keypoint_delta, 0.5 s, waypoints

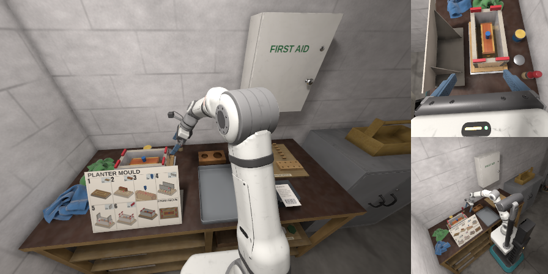R -162 449 552, -54 84 -5, -10 0 99, 110. Base. Head -5 36. Camera 704, 0 59 81, 100 0 0

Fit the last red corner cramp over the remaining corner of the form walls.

done
